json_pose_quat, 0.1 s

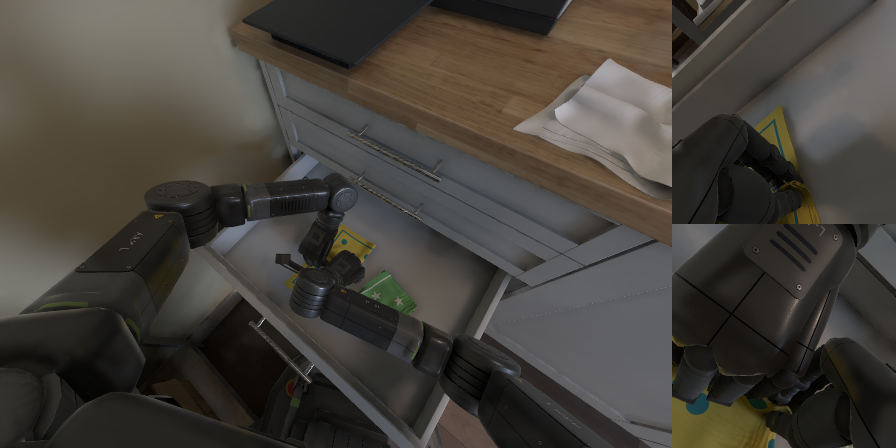R 394 93 490, 0 0 -100, 91 -41 0, 0, tips 17 39 124, 24 52 126, 4 51 125, -13 47 121, -28 49 109. L 431 179 491, 0 0 -100, 91 -41 0, 0, tips 14 -36 125, 22 -51 126, 3 -52 127, -13 -48 122, -28 -49 110. Base. Head 14 46. Camera 210 21 1153, 44 17 -88, 23 -97 -7
{"right": {"position": [0.394, 0.093, 0.490], "rotation": [0.002, -0.840, -0.542, -0.001], "gripper": 0.000, "thumb": [0.017, 0.039, 0.124], "index": [0.024, 0.052, 0.126], "middle": [0.004, 0.051, 0.125], "ring": [-0.013, 0.047, 0.121], "little": [-0.028, 0.049, 0.109]}, "left": {"position": [0.431, 0.179, 0.491], "rotation": [0.001, -0.841, -0.541, 0.001], "gripper": 0.000, "thumb": [0.014, -0.036, 0.125], "index": [0.022, -0.051, 0.126], "middle": [0.003, -0.052, 0.127], "ring": [-0.013, -0.048, 0.122], "little": [-0.028, -0.049, 0.110]}, "base": [0.000, 0.000, 0.000], "head": [0.244, 0.804]}

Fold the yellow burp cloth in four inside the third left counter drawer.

{"right": {"position": [0.394, 0.093, 0.501], "rotation": [0.001, -0.840, -0.543, 0.000], "thumb": [0.018, 0.061, 0.116], "index": [0.020, 0.038, 0.121], "middle": [0.004, 0.045, 0.122]}, "left": {"position": [0.432, 0.180, 0.503], "rotation": [0.001, -0.840, -0.542, 0.000], "thumb": [0.017, -0.063, 0.115], "index": [0.020, -0.039, 0.120], "middle": [0.005, -0.043, 0.122], "ring": [-0.013, -0.047, 0.122]}}
